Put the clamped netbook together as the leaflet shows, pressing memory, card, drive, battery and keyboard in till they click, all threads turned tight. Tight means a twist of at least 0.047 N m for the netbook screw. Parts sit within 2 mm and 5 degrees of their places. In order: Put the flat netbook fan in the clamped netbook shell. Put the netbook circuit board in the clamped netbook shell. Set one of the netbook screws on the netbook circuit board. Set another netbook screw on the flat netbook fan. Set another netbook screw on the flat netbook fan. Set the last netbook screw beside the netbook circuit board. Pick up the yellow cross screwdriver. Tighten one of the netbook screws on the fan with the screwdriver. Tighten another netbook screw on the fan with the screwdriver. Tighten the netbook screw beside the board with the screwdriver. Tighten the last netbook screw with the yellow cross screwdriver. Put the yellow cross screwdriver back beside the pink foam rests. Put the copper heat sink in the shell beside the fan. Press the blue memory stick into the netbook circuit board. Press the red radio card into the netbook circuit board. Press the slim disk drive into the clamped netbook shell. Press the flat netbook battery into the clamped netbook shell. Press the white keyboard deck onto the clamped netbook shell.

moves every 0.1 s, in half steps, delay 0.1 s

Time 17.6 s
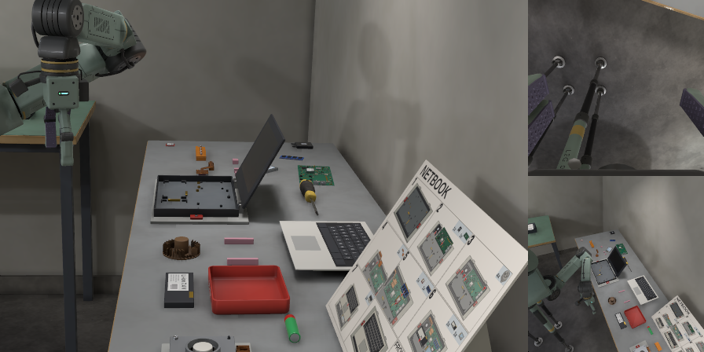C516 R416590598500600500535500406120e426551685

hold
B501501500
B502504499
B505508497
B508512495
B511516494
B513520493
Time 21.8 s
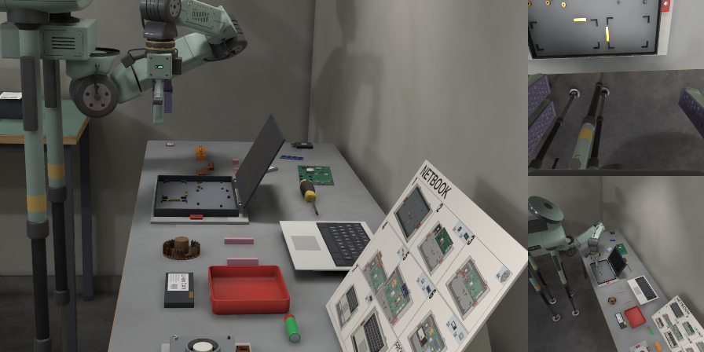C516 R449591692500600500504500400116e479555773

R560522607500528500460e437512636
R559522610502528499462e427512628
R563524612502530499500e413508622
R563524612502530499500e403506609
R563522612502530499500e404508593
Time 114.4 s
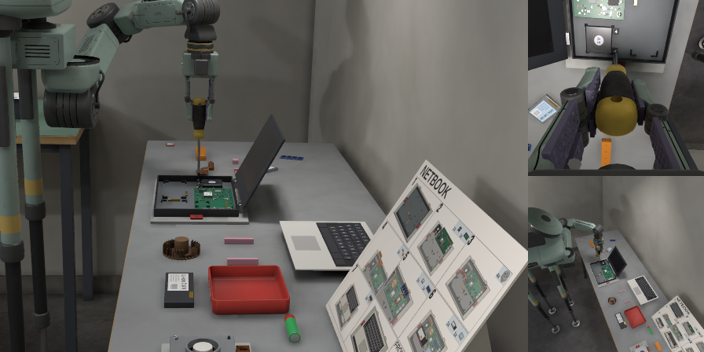C516 R466596732500600500403500476031e401552793

R499500498500392500500e499498498
R500500497500392500500e502500499
R500500497500394500500e504502499
R500498497500394500500e502496499
R500498497500392500500e499492498
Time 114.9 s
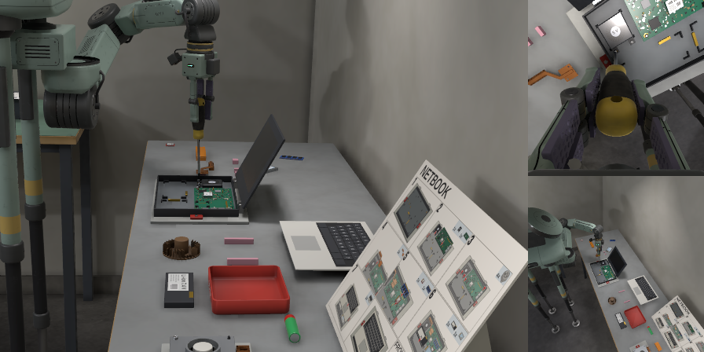C516 R466596732500600500466500406031e402552793

R500500497500394500500e500498500
R503500500498394501500e503502500
R503500498500394500500e505506504
R502500499500400500500e502500499
R500504500500438500500
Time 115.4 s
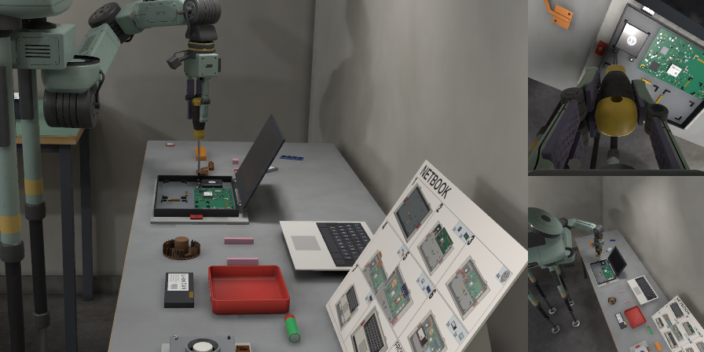C516 R466596731500600500560500420031e402552792

R501506502
R500508500500496500500
R500508500500506500500
R498506501500544500500
R498506501500584500500e522542516
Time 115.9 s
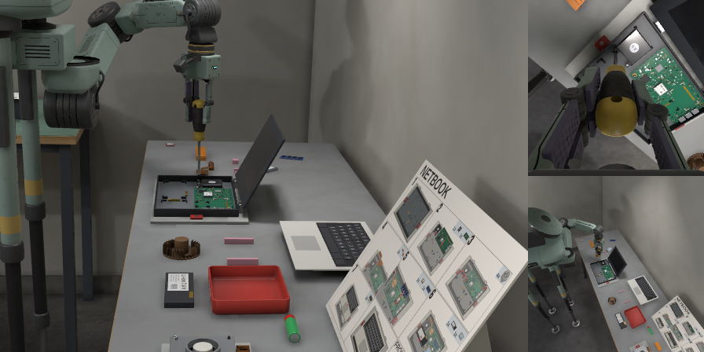C516 R467597731500600500579500439031e402552792

R498506501500604500500e529548516
R498506501500606500500e514532512
R500506503500610500500e503514505
R500506503500608500500e498506501
R500506503500610500500e500506503
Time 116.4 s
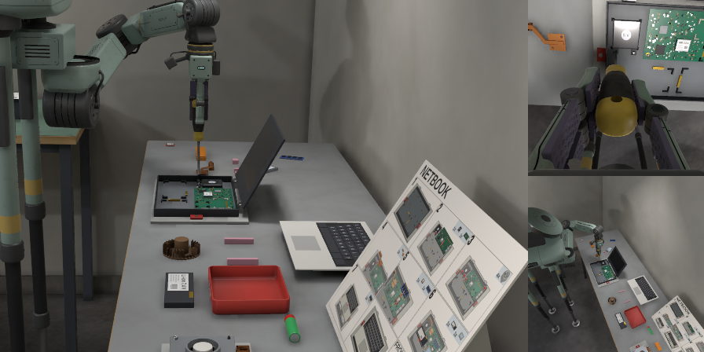C516 R466597732500600500504500400031e406560795

R500506503500608500500e496500501
R500506503500608500500e496500501
R501506502500610500500e498502501
R502506503500610500500e501504502
R501506502500608500500e498500501
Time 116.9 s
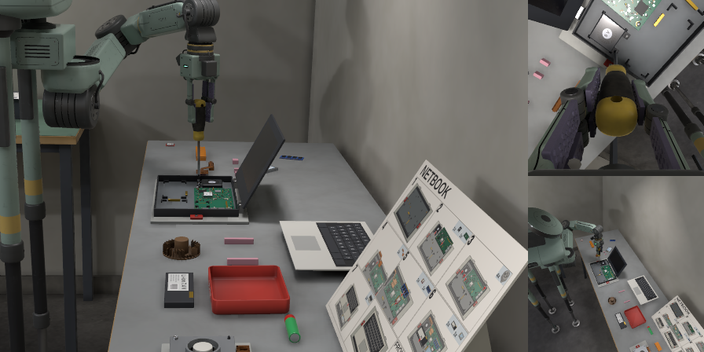C516 R466597732500600500419500442031e406560795

R500506500502610499500e504508502
R500506500502610499500e507512503
R501506502500608500500e503506500
R501506502500606500500e497498500
R503506500500610500500e500500500
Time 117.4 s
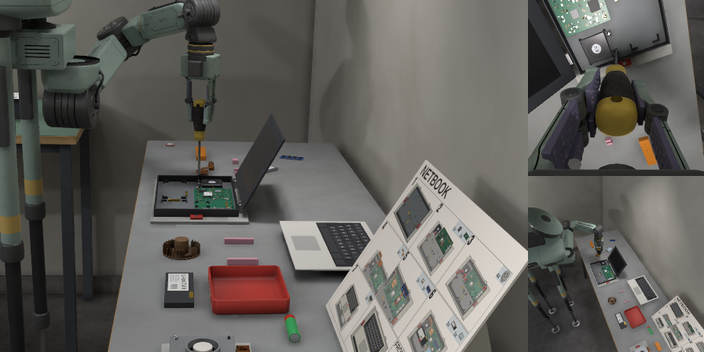C516 R466597732500600500406500534031e407561796

R503506500500608500500e503504500
R503506500500610500500e502500499
R503506500500608500500e499496498
R503506500500608500500e506506501
R500506497502608499500e506506501
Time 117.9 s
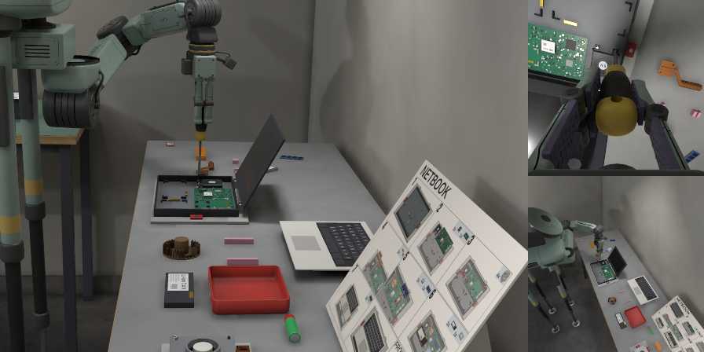C516 R467597732500600499477501597031e407560795

R500506497502610499500e515520504
R499506498502604499500e525538507
R500506500500564500500
R500506500500526500500
hold
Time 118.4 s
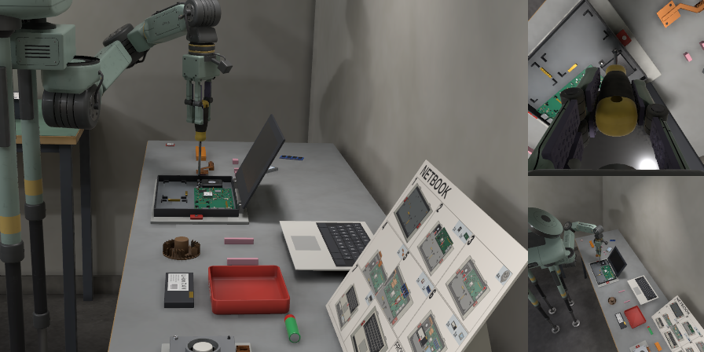C516 R467597732500600500558500581031e411566796

hold
R501500502
R501494502500494500500
R500492503500458500500e484468492
R498496501502418499500e465444488
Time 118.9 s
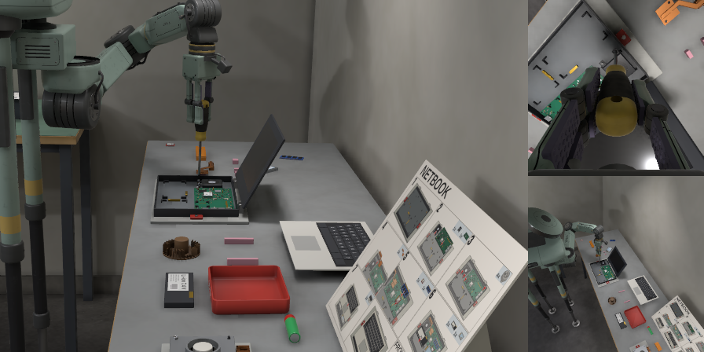C516 R467597732500600499558500581031e411566796

R500500503500398500500e457436484
R500500500500392500500
R500498500500392500500e475464489
R498498501500396500500e488490497
R500500503500396500500e491498501
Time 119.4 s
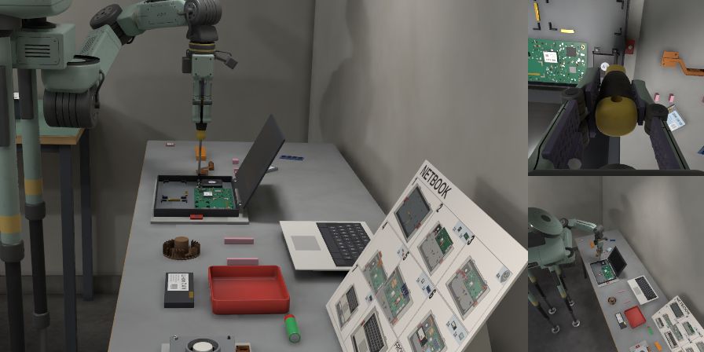C516 R467596732500600500474500597031e403552793

R498500501500394500500e494496499
R497500500500394500500e498500501
R497500500500394500500e500504503
R497500500500394500500e497498500
R497500500500396500500e496496498
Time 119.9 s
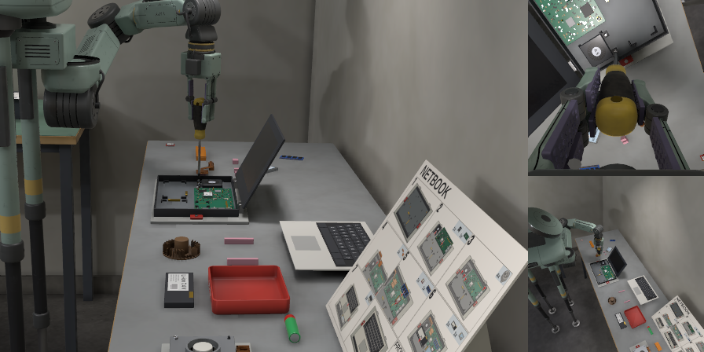C516 R466596732500600500405500532031e401552793

R499498498500394500500e500500500
R499498498500394500500e500500500
R499500498500394500500e505508504
R499500498500392500500e504504502
R500500497500394500500e502498499
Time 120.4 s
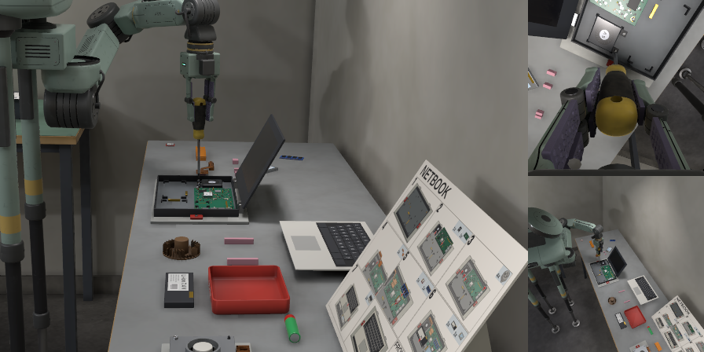C516 R466596732500600500420500440031e401552793

R500500497500392500500e502498499
R500500497500392500500e503502500
R500500497500392500500e499496498
R503500500498392501500e498494497
R502498499500392500500e501500502
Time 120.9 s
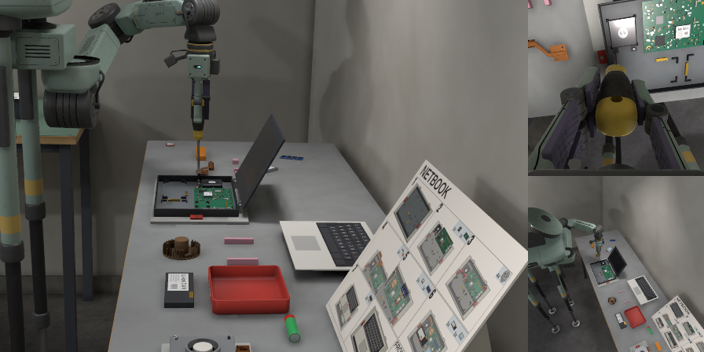C516 R466596731500600500505500400031e402552792

R502498499500392500500e503502500
R502500499500400500500e504504502
R502504499500436500500e503508505
R500508500500476500500
R500508500
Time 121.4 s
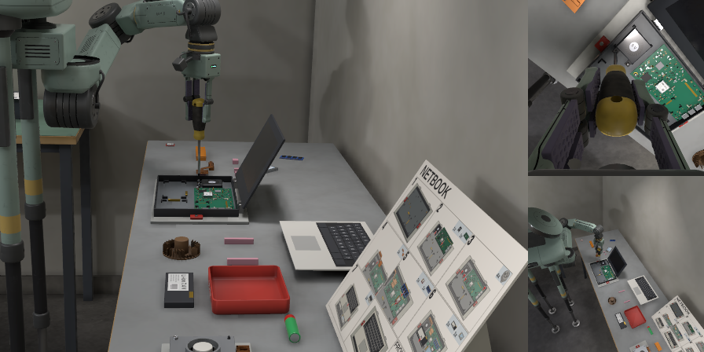C516 R466596731500600500579500438031e402552793

R500506500500508500500
R500506500500544500500
R498506501500584500500
R498506501500602500500e518536512
R498506501500608500500e501510504
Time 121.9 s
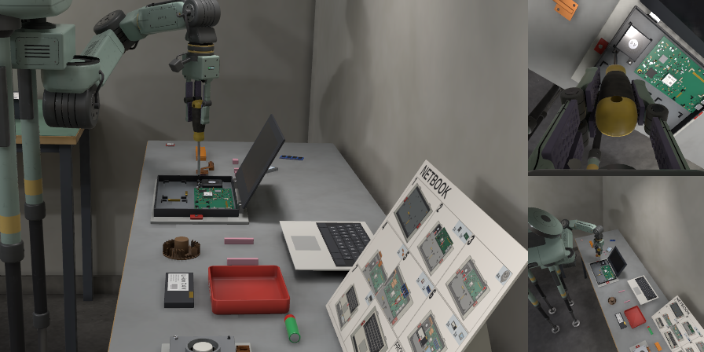C516 R466597731500600500558500419031e406558795

R498506501500608500500e497504502
R500506503500608500500e498508504
R500506503500610500500e494502502
R500506503500608500500e491498501
R500506503500606500500e497504502
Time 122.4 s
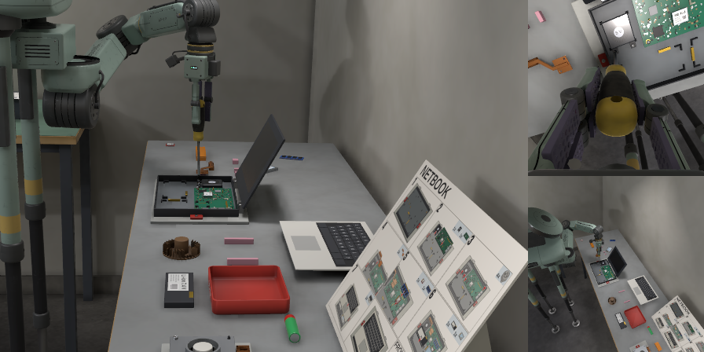C516 R466597732500600500465500406031e406560795

R500506503500608500500e500506503
R501506502500610500500e498502501
R502506503500608500500e497498500
R502506503500606500500e504510502
R501506502500610500500e504510502
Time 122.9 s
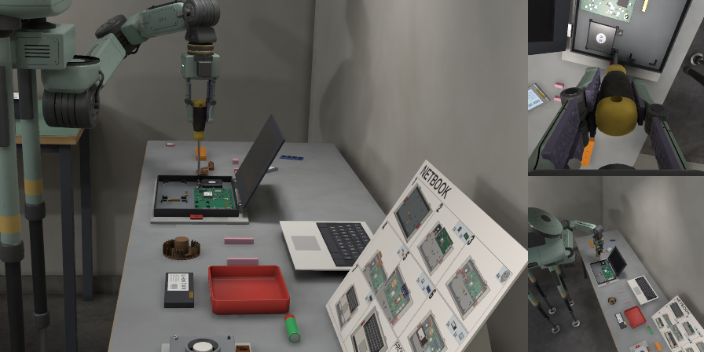C516 R466597732500600500403500476031e406560795

R503506500500610500500e501502502
R503506500500608500500e501502502
R503506500500608500500e501504502
R503506500500610500500e500500500
R500504497502608499500e497496500
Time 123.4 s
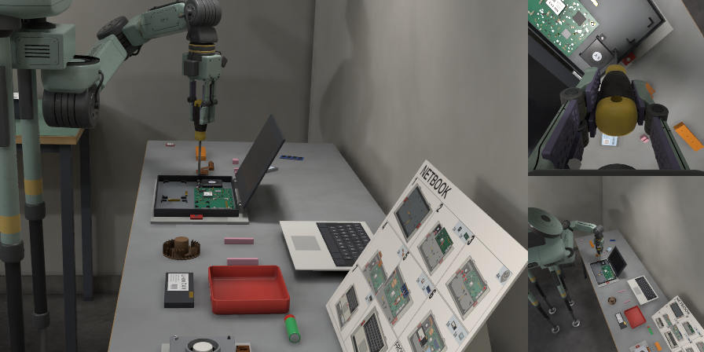C516 R467597732500600500427500568031e407561795

R500504497502610499500e498498501
R502504499500608500500e501502502
R500504500500610500500e511518505
R502504499500610500500e513520505
R502504499500604500500e521528505
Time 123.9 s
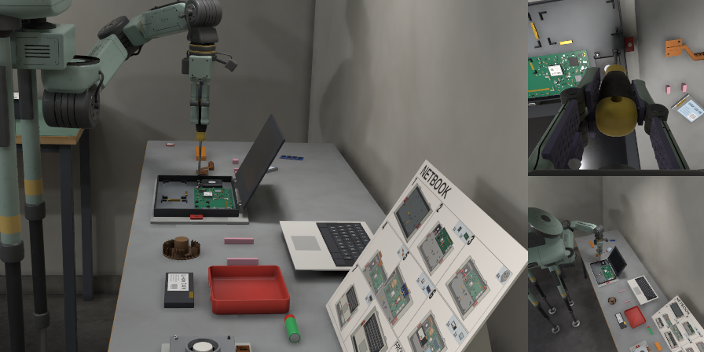C516 R467597732500600500515500599031e408561795

R500504500500564500500
R500504500500526500500
hold
hold
R501498502
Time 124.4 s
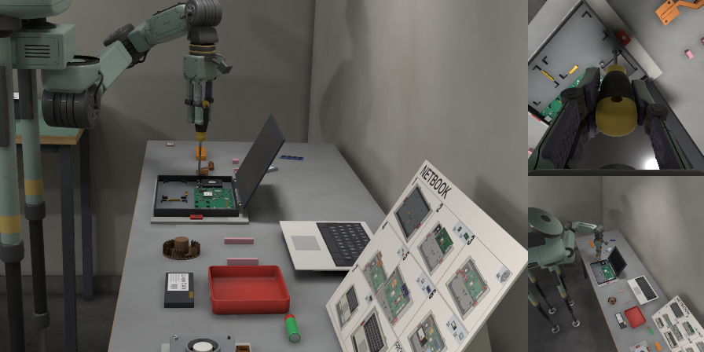C516 R467597732500600500560500580031e411565796

R501494502500494500500
R498492501502458499500e478466494
R498496501502418499500e459442488
R500498503500400500500e454436484
R500500500500394500500
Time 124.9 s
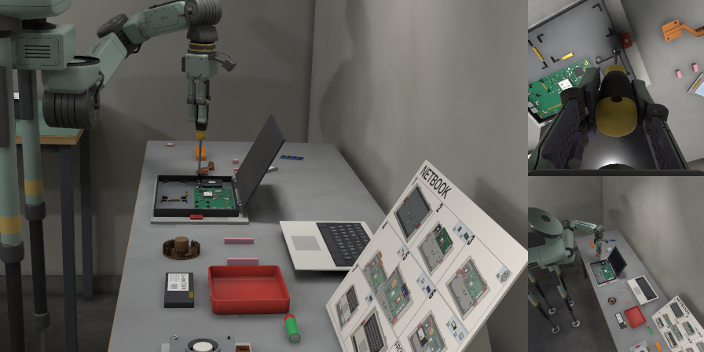C516 R467596732500600500523500597031e407559795

R498500501500394500500e476470490
R497500502500394500500e493498500
R500498503500396500500e498506504
R498500501500396500500e497500500
R497500500500394500500e494496499
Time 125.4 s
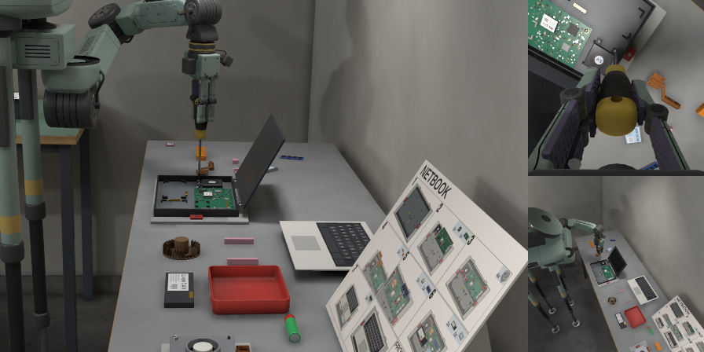C516 R467596733500600500433500574031e402552793

R497500500500392500500e498500501
R497500500500392500500e501504502
R497500500500394500500e497500500
R497498500500392500500e496496498
R499498498500392500500e502498499
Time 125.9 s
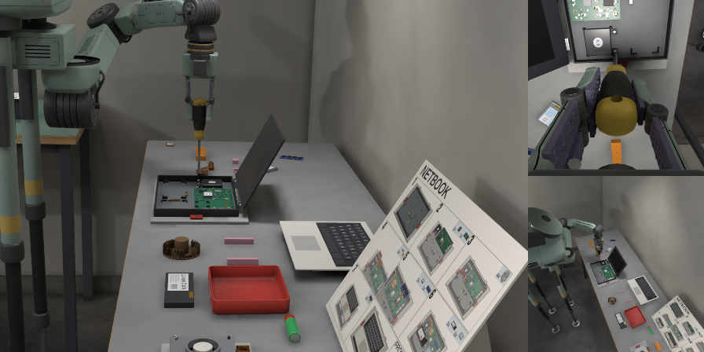C516 R466596732500600500401500486031e401552793

R498500497500392500500e507506503
R498500497500394500500e507508503
R500500497500394500500e502498499
R500500497500392500500e500494497
R500500497500396500500e502498499
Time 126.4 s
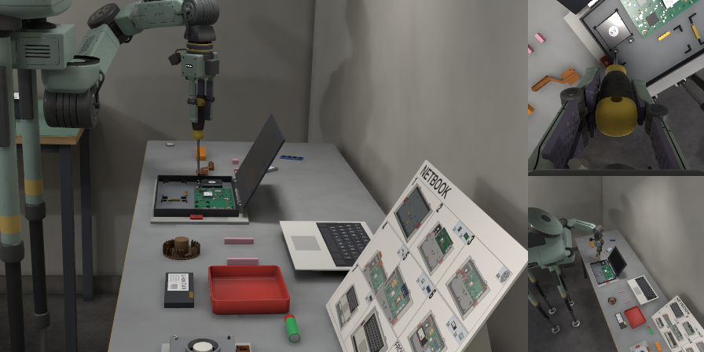C516 R466596732500600500459500409031e401552793

R503500500498396501500e503502500
R503498500498392501500e500496497
R502498499500392500500e503502500
R502500499500392500500e506504501
R502500499500400500500e510510503
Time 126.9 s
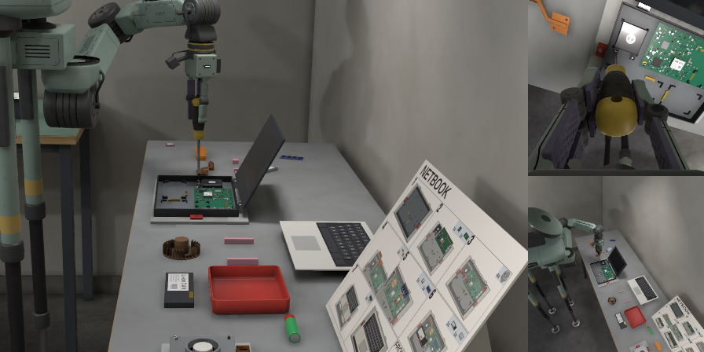C516 R466596731500600500551500414031e402552792

R502504499500436500500e508512504
R500508500
R500508500500496500500
R500506500500506500500
R500506500500544500500e509516506
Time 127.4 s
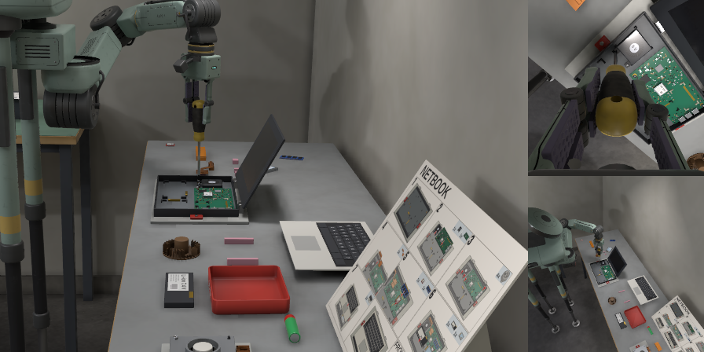C516 R466597731500600500580500440031e403554793

R498506501500584500500
R498506501500604500500e518536512
R498506501500608500500e509520506
R500506503500606500500e500508503
R500506503500610500500e494500502
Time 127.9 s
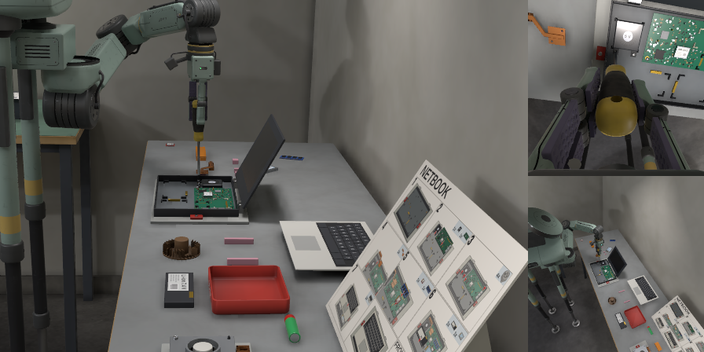C516 R466597731500600500513500401031e407560795

R500506503500608500500e493496500
R498506501502608499500e497502502
R501506502500608500500e502508503
R500506503500608500500e497504502
R501506502500608500500e499510506
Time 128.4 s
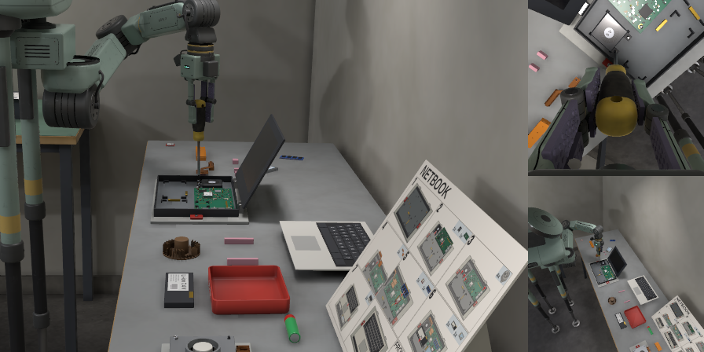C516 R466597732500600500425499434031e406560795

R501506502500608500500e505512504
R502506503500608500500e500502500
R501506502500608500500e497498500
R503506500500608500500e497500502
R503506500500608500500e498500501
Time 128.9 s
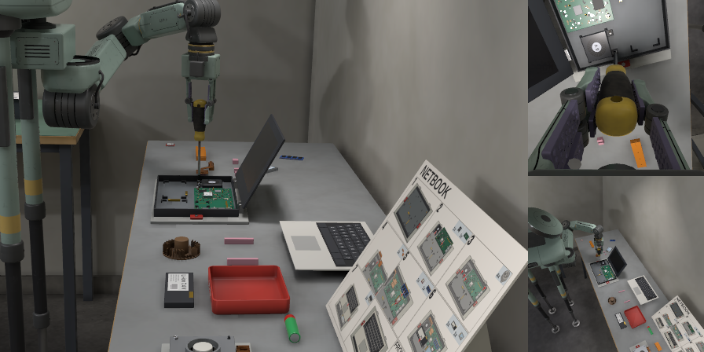C516 R466597732500600500403500526031e407561795

R503506500500608500500e499496498
R500506497502610499500e496496501
R503506500500606500500e498504504
R503506500500608500500e501508504
R502506499500608500500e502508503
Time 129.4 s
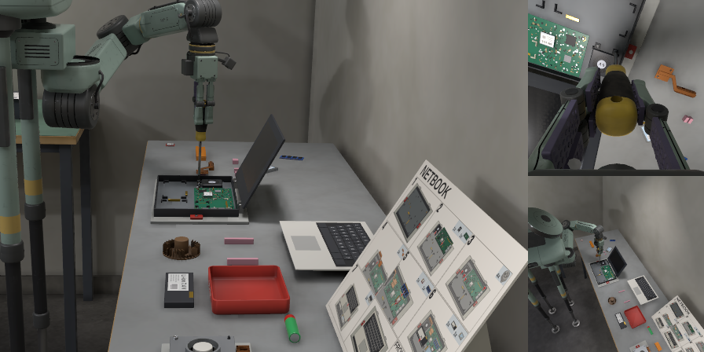C516 R467597732499600500468500595031e407560795

R500506497502608499500e511516505
R502506499500608500500e521536509
R500506500500600500500e523538508
R500506500500566500500
R501506502500528500500e503506500
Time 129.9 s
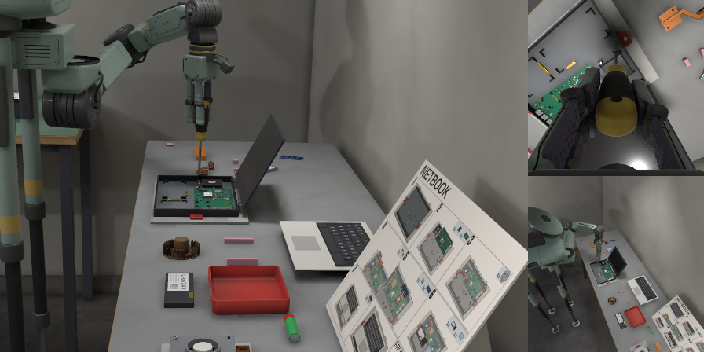C516 R467597732500600500556500583031e411565796

R501506502
hold
R500504500
R500500500
R499494498502494499500
R498492501502458499500
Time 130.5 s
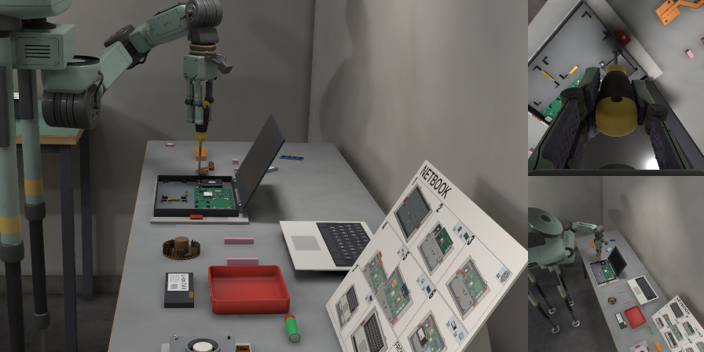C516 R467597732499600499560501580031e411566796

R498496501502418499500e463446490
R500500503500398500500
R498500501500394500500e454436481
R501498502500394500500e470462489
R498498501500392500500e487484495
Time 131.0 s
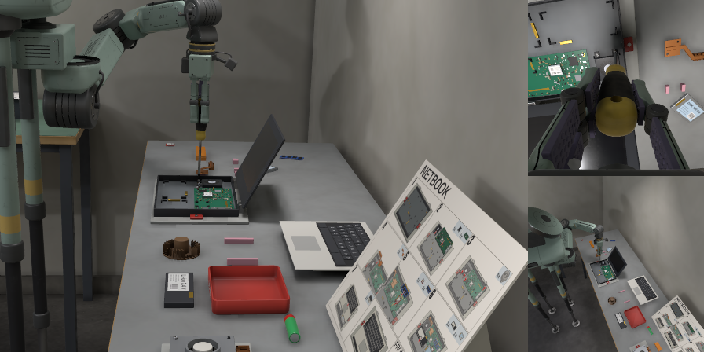C516 R467597732500600500495500600031e403554793

R497500502499392498500e494500499
R498500501500392500500e494496499
R497500500500394500500e500502500
R497500500500394500500e501504502
R497500500500394500500e497498500
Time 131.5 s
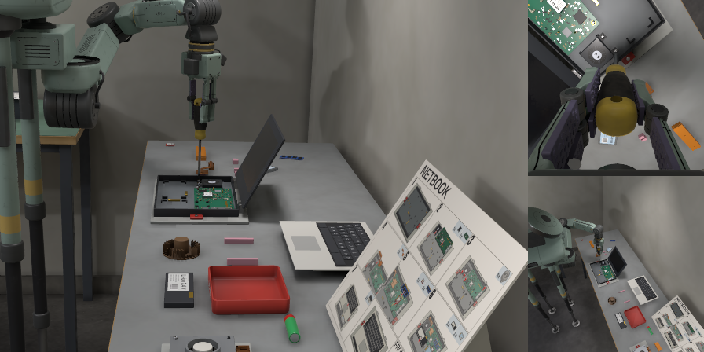C516 R467596732500600500414500551031e401552793

R497498500500394500500e496494498
R499500498500394500500e500500500
R499500498500394500500e508510504
R500500500498394501500e507508503
R500500497500402500500e498494497
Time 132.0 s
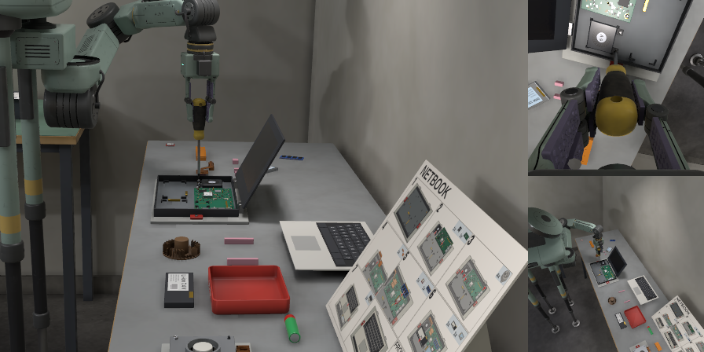C516 R466596732500600500410500456031e401552793

R499504498500438500500
R499506498500476500500
R500506500
R500506500
hold
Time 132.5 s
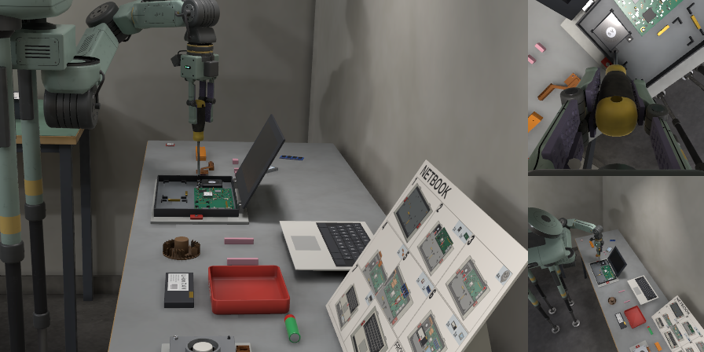C516 R466597732500600500440500420031e400551792

hold
R500504503500528500500
R500504503500554500500
R500504503500566500500e528544515
R501504502500566500500
R501504502500566500500e513520505
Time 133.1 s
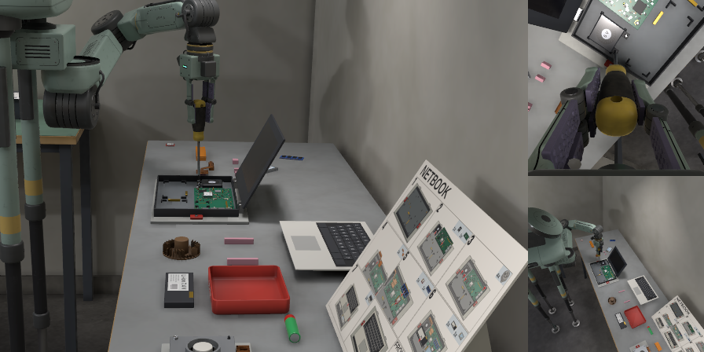C516 R466597732500600500418500442031e404558795

R503504500501568502500e502504503
R501504502500566500500e506508501
R501504502500568500500e500502500
R501504502500568500500e500500500
R500504500502566499500e496492498
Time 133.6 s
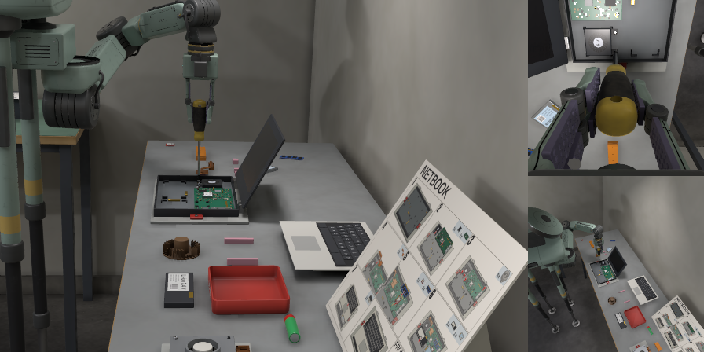C516 R466597732500600499400500498031e406561795

R499504498502550499500e497496500
R500500500500492500500e501504502
Re503504500
hold
hold
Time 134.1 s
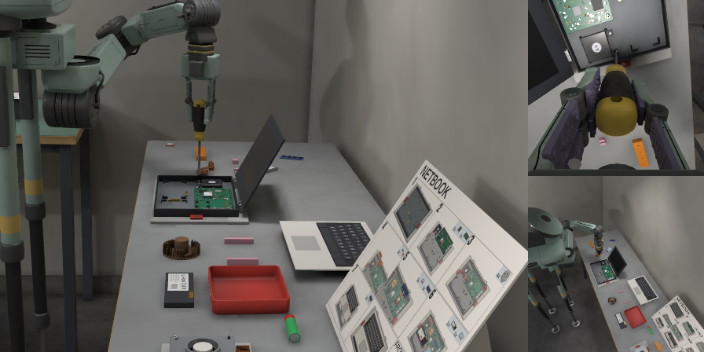C516 R466597732500600500402500518031e406560795

hold
R500484497
R501470494500496500500
R503476493500476500500
R501490494500452500500e479460488
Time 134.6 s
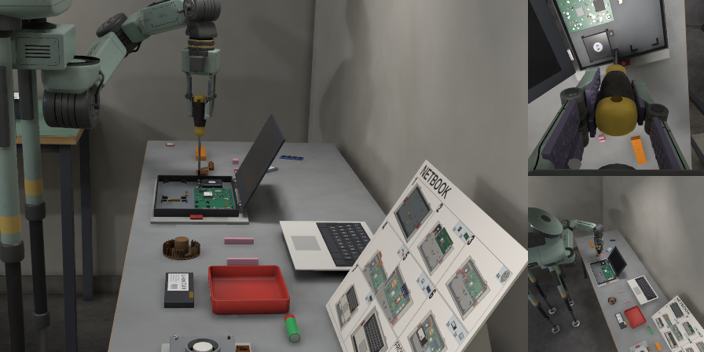C516 R467593732500600500401500515031e407558795

R501496494500434500500
R501496494500424500500e489476491
R500498493500420500500e500494497
R501498492500420500500e503494498
R501498492500418500500e507498500
